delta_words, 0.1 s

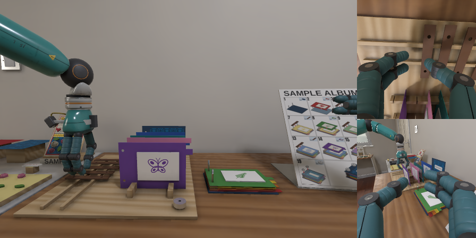R 322 -1 333, -92 0 40, 40 0 92, 26, tips 0 -22 146, 12 21 146, -12 21 147. L -248 156 442, 0 100 1, 2 -1 100, 25, tips 0 21 145, 12 -20 147, -12 -21 146. Base. Head 36 4. Camera 213, 0 8 100, 100 0 0

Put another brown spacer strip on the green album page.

R right 0 tipaway 0 open 1t500501500i500500500m500500500 L right 1 down 8 away 8 tipaway 0 open 1t500500500i500500500m500500500 B500500500
